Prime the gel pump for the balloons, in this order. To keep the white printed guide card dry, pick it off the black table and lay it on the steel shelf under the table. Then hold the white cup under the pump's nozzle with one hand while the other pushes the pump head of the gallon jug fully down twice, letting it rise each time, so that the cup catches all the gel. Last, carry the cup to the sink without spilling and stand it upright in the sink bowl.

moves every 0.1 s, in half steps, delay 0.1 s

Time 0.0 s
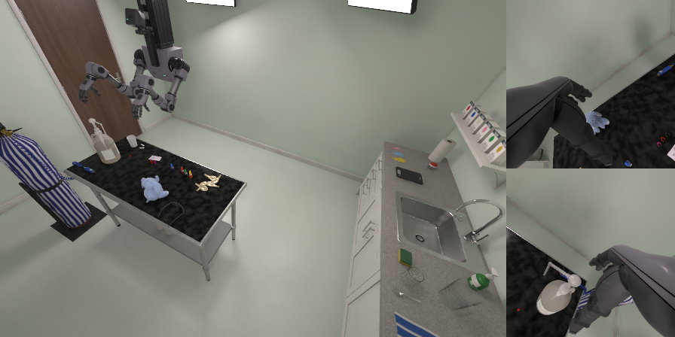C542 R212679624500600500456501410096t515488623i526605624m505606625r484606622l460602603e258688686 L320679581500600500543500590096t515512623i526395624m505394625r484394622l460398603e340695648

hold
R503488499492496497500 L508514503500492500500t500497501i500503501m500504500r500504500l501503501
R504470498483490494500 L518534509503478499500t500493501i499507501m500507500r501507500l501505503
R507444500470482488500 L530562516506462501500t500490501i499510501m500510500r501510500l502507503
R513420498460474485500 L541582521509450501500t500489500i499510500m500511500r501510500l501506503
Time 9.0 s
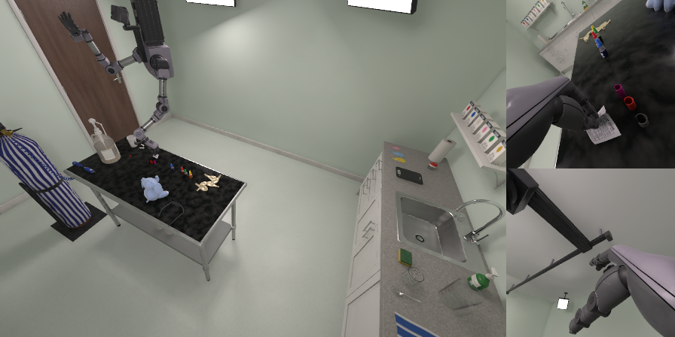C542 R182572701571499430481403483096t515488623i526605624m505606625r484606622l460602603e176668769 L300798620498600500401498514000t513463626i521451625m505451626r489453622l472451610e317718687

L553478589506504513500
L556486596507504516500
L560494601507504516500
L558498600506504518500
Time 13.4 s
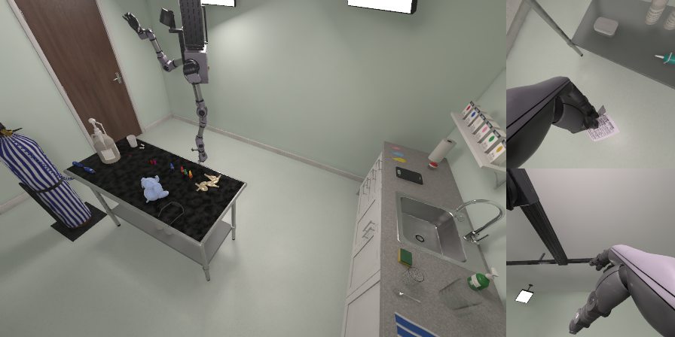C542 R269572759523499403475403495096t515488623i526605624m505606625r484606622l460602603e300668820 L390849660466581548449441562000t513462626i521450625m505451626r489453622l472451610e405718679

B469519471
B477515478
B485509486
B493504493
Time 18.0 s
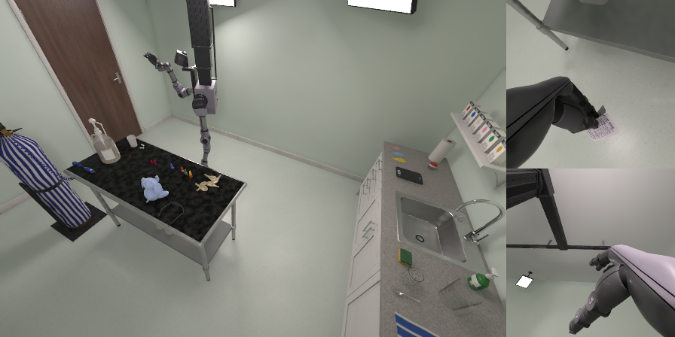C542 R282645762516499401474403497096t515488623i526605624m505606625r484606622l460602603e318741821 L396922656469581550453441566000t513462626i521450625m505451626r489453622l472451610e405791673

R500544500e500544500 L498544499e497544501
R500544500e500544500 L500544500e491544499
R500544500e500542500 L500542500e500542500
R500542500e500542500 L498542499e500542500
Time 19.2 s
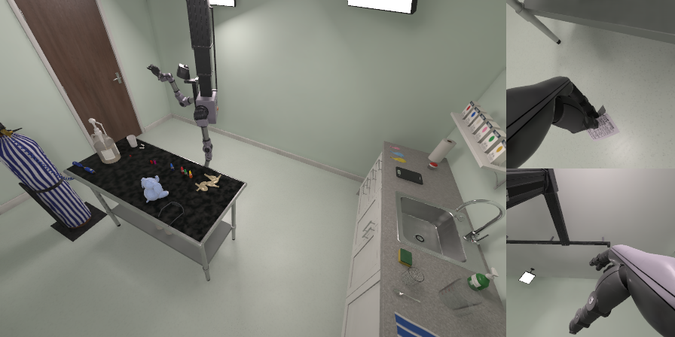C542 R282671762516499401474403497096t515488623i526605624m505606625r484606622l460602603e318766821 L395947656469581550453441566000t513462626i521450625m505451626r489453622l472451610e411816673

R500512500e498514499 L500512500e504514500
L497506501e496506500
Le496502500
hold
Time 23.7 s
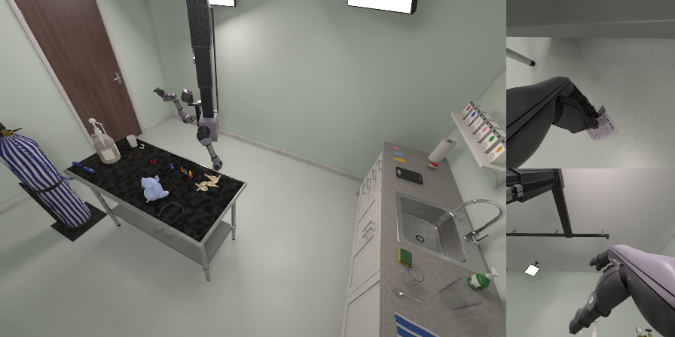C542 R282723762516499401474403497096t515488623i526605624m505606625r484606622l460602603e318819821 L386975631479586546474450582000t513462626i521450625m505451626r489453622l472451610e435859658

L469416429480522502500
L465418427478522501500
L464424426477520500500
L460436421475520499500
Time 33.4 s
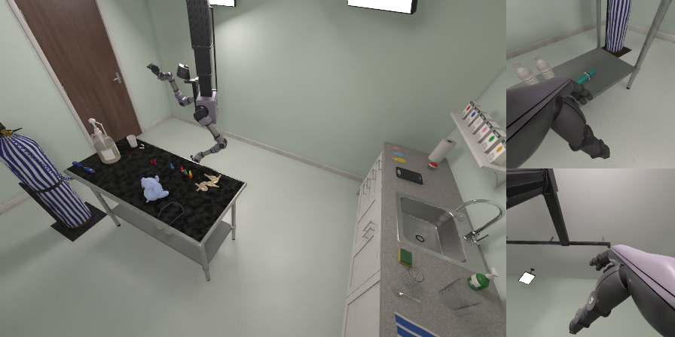C542 R282665762516499401474403497096t515488623i526605624m505606625r484606622l460602603e317762820 L352888662481588543567480571088t515505624i525402626m505402626r485402622l462404606e446800676

R500456500e500456500 L500456500e500456500
R500456500e500456500 L500456500e500456500
R500456500e500456500 L500456500e500456500
R500458500e502458501 L500458500e498458499
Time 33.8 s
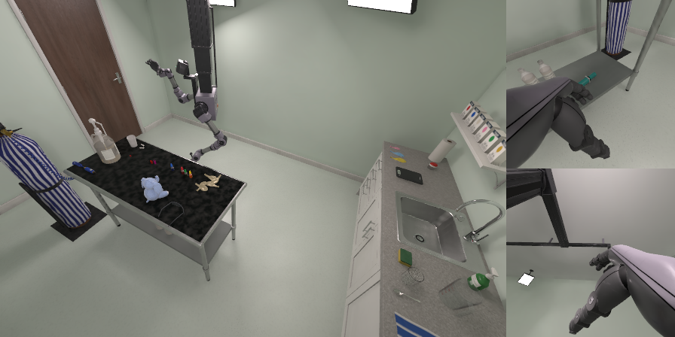C542 R282655762516499401474403497096t515488623i526605624m505606625r484606622l460602603e317750820 L352878662481588543567480571088t515505624i525402626m505402626r485402622l462404606e446788676

R500460500e502458501 L500458500e500458500
R500456500e500456500 L500456500e500456500
R500456500e500456500 L500456500e500456500
R500454500e500454500 L500456500e500456500
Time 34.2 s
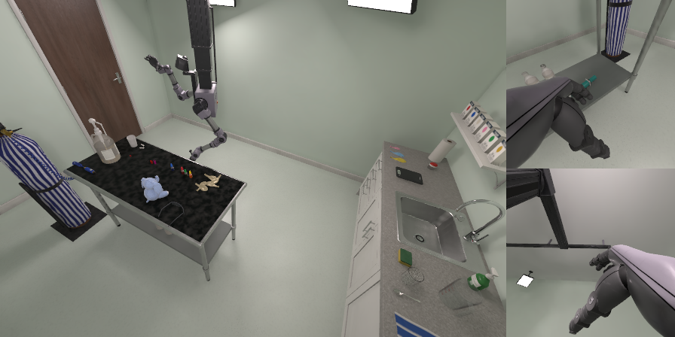C542 R282646762516499401474403497096t515488623i526605624m505606625r484606622l460602603e317741820 L352869662481588543567480571088t515505624i525402626m505402626r485402622l462404606e446780676

R500456500e500456500 L500456500e500456500
R500458500e500456500 L500456500e500456500
R500464500e503462502 L500462500e497458501
R500472500e505468503 L500472500e493462500
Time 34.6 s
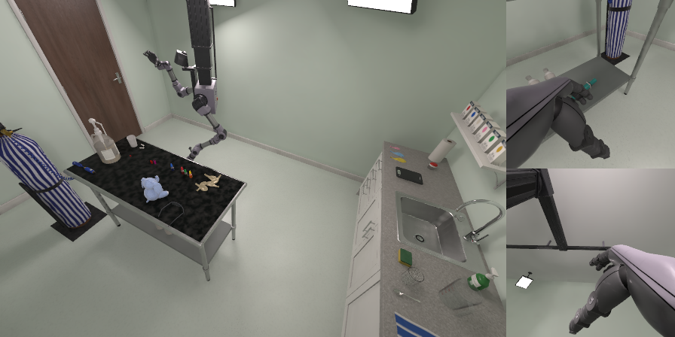C542 R282637762516499401474403497096t515488623i526605624m505606625r484606622l460602603e317733820 L352860662481588543567480571088t515505624i525402626m505402626r485402622l462404606e445771676

R500478500e503474502 L500478500e494472501
R500486500e502484501 L500486500e498484499
hold
hold
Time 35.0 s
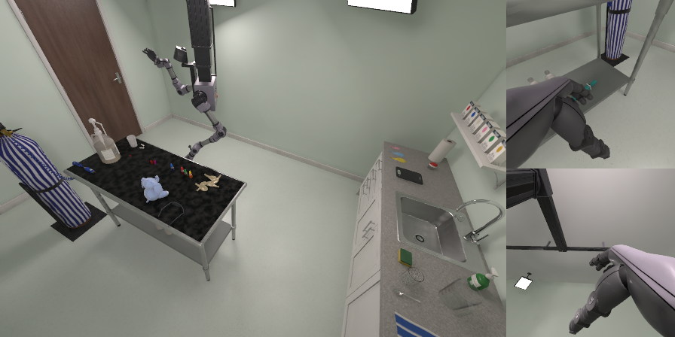C542 R282634762516499401474403497096t515488623i526605624m505606625r484606622l460602603e318730821 L352857662481588543567480571088t515505624i525402626m505402626r485402622l462404606e445767677

hold
L490478508502500501500
R500498500 L480456518502500504500
L469430528506498506500
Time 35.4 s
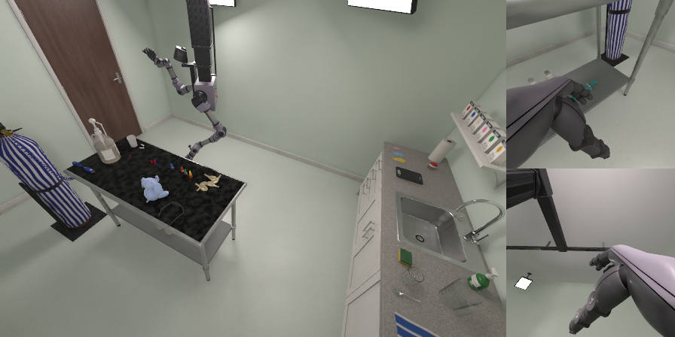C542 R282634762516499401474403497096t515488623i526605624m505606625r484606622l460602603e318729821 L351855663480588543567480571088t515505624i525402626m505402626r485402622l462404606e445767677

L463416533507498507500
L460408534510500506500
L458406533510500506500
L454404533512500507500
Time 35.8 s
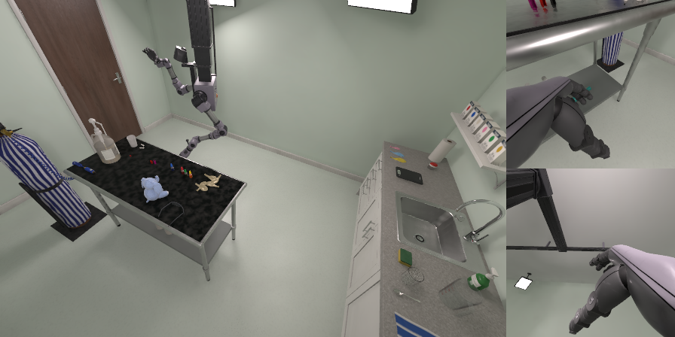C542 R282634762516499401474403497096t515488623i526605624m505606625r484606622l460602603e318729821 L343837670476584548568479571088t515505624i525402626m505402626r485402622l462404606e447766683

L455408531512502507500
L452406529511504509500
L449408525511502509500
L442408521510502511500
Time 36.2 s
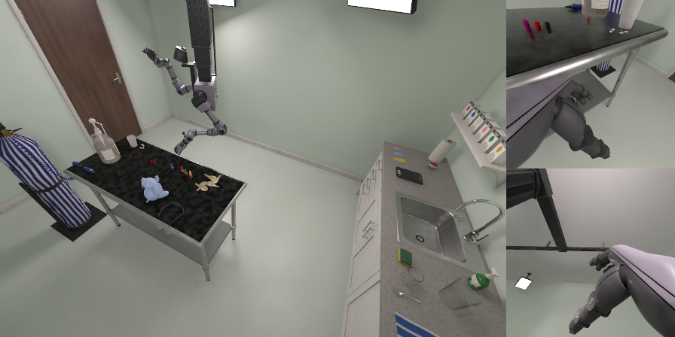C542 R282634762516499401474403497096t515488623i526605624m505606625r484606622l460602603e318729821 L333818676472579554569478569088t515505624i525402626m505402626r485402622l462404606e442768689

L438412516510502511500
L431420505507502511500
L422426494504502512500
L413440484500500512500
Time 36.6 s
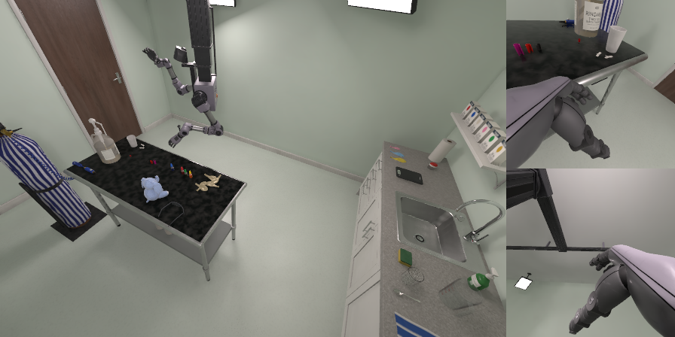C542 R282634762516499401474403497096t515488623i526605624m505606625r484606622l460602603e318729821 L322802679467574558571479567088t515505624i525402626m505402626r485402622l462404606e434773690

L407448475498498511500
L404456469498498511500
L403462466496498510500
L404468462494496510500
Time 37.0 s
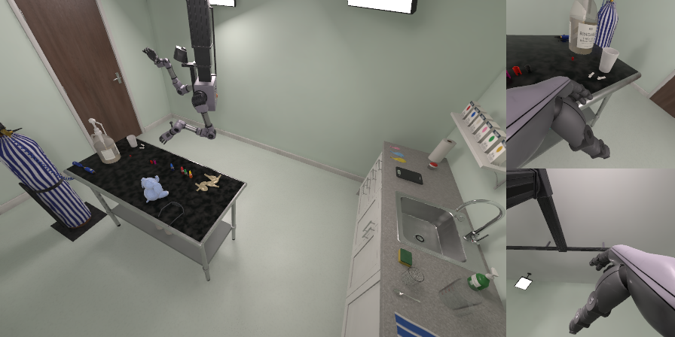C542 R282633762516499401474403497096t515488623i526605624m505606625r484606622l460602603e318729821 L301790674461571558573485567088t515505624i525402626m505402626r485402622l462404606e411780679

L403470463494496510500
L402472461495496509500
L404474462496496510500
L399476461496498510500
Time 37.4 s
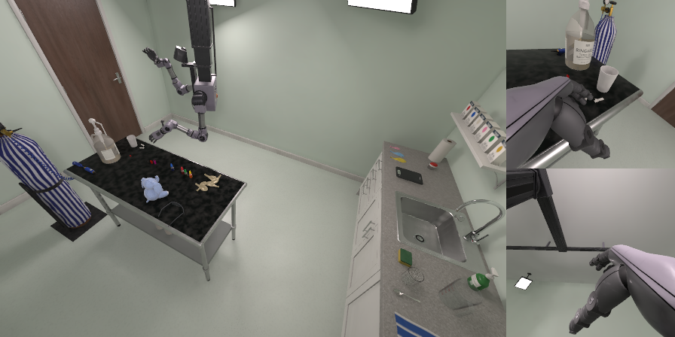C542 R282633762516499401474403497096t515488623i526605624m505606625r484606622l460602603e318729821 L283785667456571555572491569088t515505624i525402626m505402626r485402622l462404606e397781673

L401478462496498507500
L401480462496498507500
L401482467497498508500
L396488471500498507500
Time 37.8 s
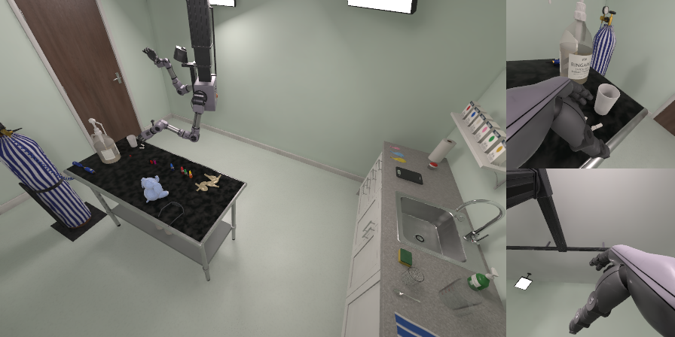C542 R282633762516499401474403497096t515488623i526605624m505606625r484606622l460602603e318729821 L263780659452570553572497570088t515505624i525402626m505402626r485402622l462404606e378778666

L397492476500500507500
L413496484
L434500492500500504500
L465502500
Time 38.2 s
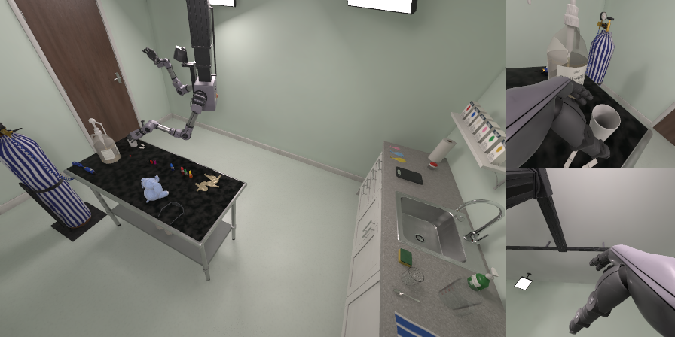C542 R282633762516499401474403497096t515488623i526605624m505606625r484606622l460602603e318729821 L242777654449567553572500570088t515505624i525402626m505402626r485402622l462404606e361771665

hold
hold
hold
hold
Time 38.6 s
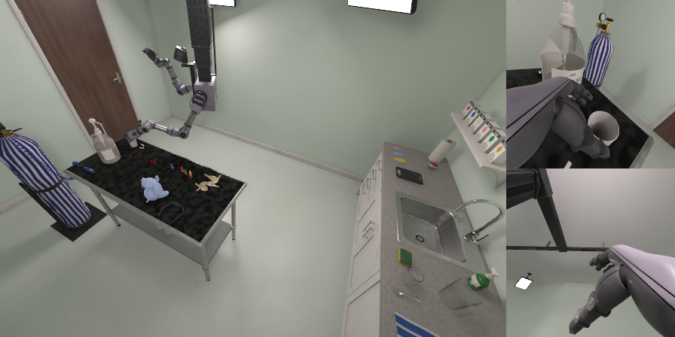C542 R282634762516499401474403497096t515488623i526605624m505606625r484606622l460602603e318729821 L238778654448567553572500570088t515505624i525402626m505402626r485402622l462404606e357769665

hold
L492514505
L488528509
L482542515
